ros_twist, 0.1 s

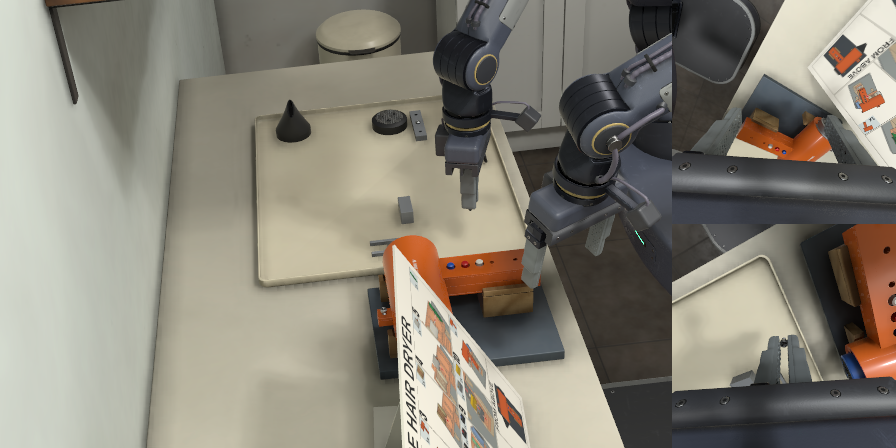R 408 -21 874, -1 0 -100, 33 94 0, 8. L 344 278 977, 9 -18 -98, 88 47 0, 90. Base. Camera 617 1322 1810, -1 -81 -58, -99 7 -9

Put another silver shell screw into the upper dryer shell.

right_twist: {linear: {x: -0.022, y: 0.221, z: 0.031}, angular: {x: 0.03, y: 0.00, z: 0.64}}
right_gripper: {position: 0.007}
left_twist: {linear: {x: 0.000, y: 0.000, z: 0.000}, angular: {x: 0.00, y: 0.00, z: 0.00}}
left_gripper: {position: 0.090}
cmd_vel: {linear: {x: 0.000, y: 0.000}, angular: {z: 0.00}}
